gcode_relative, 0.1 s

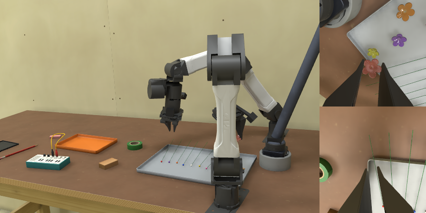R 396 -16 78, 16 -2 -99, -94 -30 -14, 15. L 120 33 93, -2 -27 -96, 68 70 -21, 27. Camera -225 1087 483, 51 -83 -24, -86 -51 -5

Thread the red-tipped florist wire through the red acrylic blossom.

T1 G91 G1 X0.0 Y7.4 Z-4.2 A0.1 B0.0 C0.3 S15.5
T2 G91 G1 X5.2 Y-1.1 Z2.7 A-1.4 B-4.8 C-5.8 S26.1
